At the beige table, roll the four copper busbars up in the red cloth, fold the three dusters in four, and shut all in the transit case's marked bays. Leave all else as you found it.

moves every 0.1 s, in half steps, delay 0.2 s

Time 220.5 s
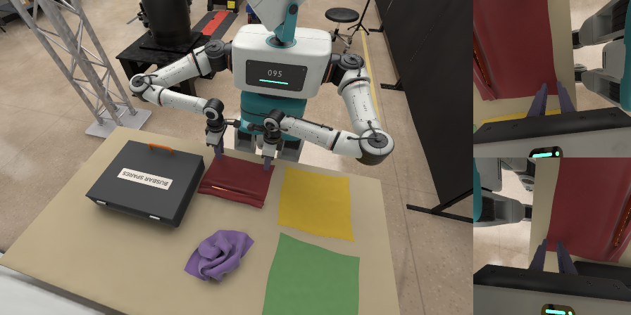C552 R473690399500600500473500404025e403618427 L525690384500600500527500596025e591617347

R501514503 L500514500
R501512503 L500512500
hold
R500502500 L500502500
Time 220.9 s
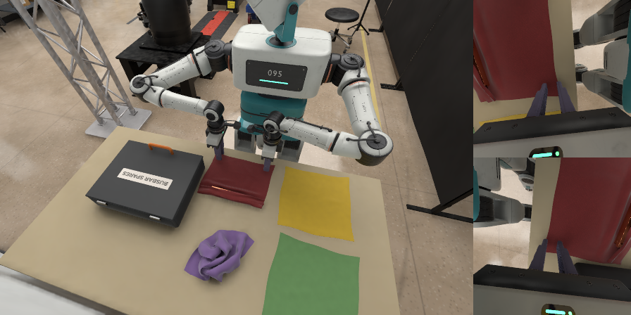C552 R473693399500600500473500404025e403619427 L525693384500600500526500596025e591618347

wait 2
L500502500
R500502500 L500504500
R500504500 L500506500
L500506500
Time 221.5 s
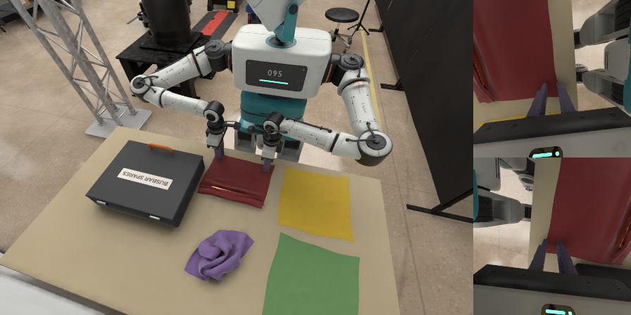C552 R473693399500600500473500404025e403620427 L525693384500600500527500596025e591619348

hold
R500504500
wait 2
R501504498500500500496 L500506500500500500495
R499504497 L499506497
R498504496500500500490 L499506497500500500490
R499504494500500500490 L499506494500500500490
